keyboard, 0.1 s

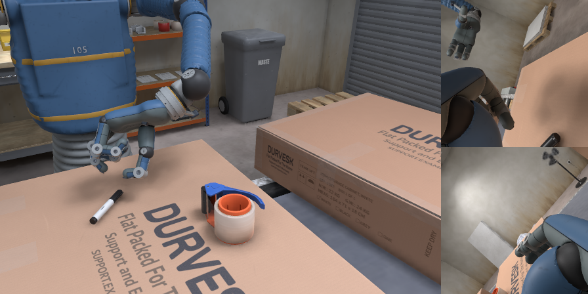R -705 269 919, 98 9 15, 14 5 -99, 154, tips 26 -17 196, 37 167 199, 7 168 200, -22 168 194. L -276 493 826, -26 79 -55, 96 21 -16, 21, tips 30 -42 176, 31 -109 179, 11 -70 120, -18 -65 107. Camera 1510, 0 45 89, 100 0 0

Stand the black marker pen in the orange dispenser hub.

L> a2 f8 s2 k1 e1 l2 x1
